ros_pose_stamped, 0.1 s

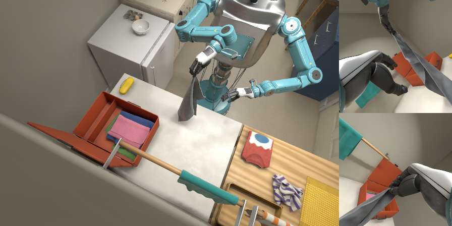R 590 -111 532, 42 -22 -88, 78 -41 47, 0, tips 15 40 125, 22 49 125, 4 48 125. L 528 90 336, 47 -55 -69, -45 53 -72, 66, tips 15 -6 124, 21 -87 126, 4 -87 125. Base. Camera 1135 9 1278, -38 -17 -91, -44 90 2
right_pose: {position: {x: 0.5898, y: -0.1115, z: 0.5317}, orientation: {x: 0.831, y: 0.500, z: 0.126, w: 0.208}}
right_gripper: {position: 0.0000}
right_thumb: {thumb_x: 0.0154, thumb_y: 0.0395, thumb_z: 0.1252}
right_index: {index_x: 0.0219, index_y: 0.0491, index_z: 0.1253}
right_middle: {middle_x: 0.0045, middle_y: 0.0478, middle_z: 0.1248}
left_pose: {position: {x: 0.5281, y: 0.0902, z: 0.3361}, orientation: {x: -0.320, y: 0.863, z: -0.367, w: 0.136}}
left_gripper: {position: 0.0656}
left_thumb: {thumb_x: 0.0151, thumb_y: -0.0063, thumb_z: 0.1244}
left_index: {index_x: 0.0211, index_y: -0.0867, index_z: 0.1256}
left_middle: {middle_x: 0.0043, middle_y: -0.0872, middle_z: 0.1251}
base: {forward: 0.0000, left: 0.0000, turn_left: 0.000}

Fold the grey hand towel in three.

right_pose: {position: {x: 0.5890, y: -0.1117, z: 0.5333}, orientation: {x: 0.831, y: 0.500, z: 0.126, w: 0.208}}
right_thumb: {thumb_x: 0.0192, thumb_y: 0.0723, thumb_z: 0.1093}
right_index: {index_x: 0.0182, index_y: 0.0281, index_z: 0.1151}
right_middle: {middle_x: 0.0050, middle_y: 0.0401, middle_z: 0.1204}
left_pose: {position: {x: 0.5276, y: 0.0903, z: 0.3373}, orientation: {x: -0.320, y: 0.863, z: -0.367, w: 0.137}}
left_gripper: {position: 0.0657}
left_thumb: {thumb_x: 0.0152, thumb_y: -0.0064, thumb_z: 0.1244}
left_middle: {middle_x: 0.0042, middle_y: -0.0871, middle_z: 0.1252}
base: {forward: 0.0000, left: 0.0001, turn_left: 0.000}
